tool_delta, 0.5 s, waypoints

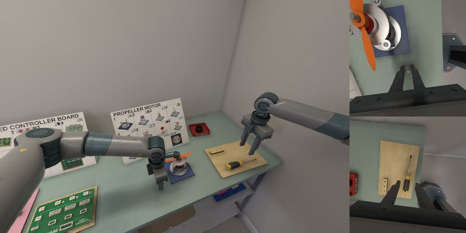R 361 523 473, 0 100 0, 30 0 -95, 52. L -73 653 359, 0 100 0, 36 0 -93, 23. Base. Camera 668, 0 57 82, 100 0 0

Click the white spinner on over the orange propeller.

R500500500500500500500 L501500420500500500477 B500500500
